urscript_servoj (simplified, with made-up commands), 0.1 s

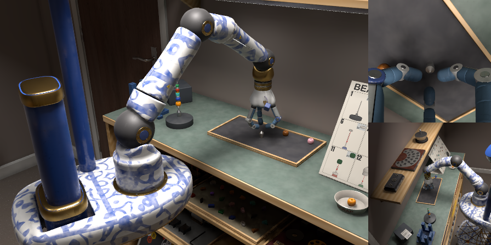R joints -10 37 3 89 -2 54 -111, 563 104 49, 0 0 -100, -57 82 0, 26, tips 0 -21 132, 18 11 132, -18 10 132. Torso joints 553. Base. Camera -231 -987 694, 37 83 -42, 90 -43 -5
servoj([-0.1737, 0.6432, 0.0469, 1.5559, -0.0402, 0.9458, -1.9428])
rq_move(208)
set_thumb([0.000, -0.021, 0.132])
set_index([0.018, 0.011, 0.132])
set_middle([-0.018, 0.010, 0.132])
set_torso([0.553])
set_base([0.000, 0.000, 0.0000])

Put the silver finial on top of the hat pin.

servoj([-0.1735, 0.6499, 0.0470, 1.5626, -0.0410, 0.9324, -1.9414])
rq_move(207)
set_index([0.018, 0.010, 0.132])
set_middle([-0.019, 0.010, 0.132])
set_base([0.000, 0.000, 0.0001])
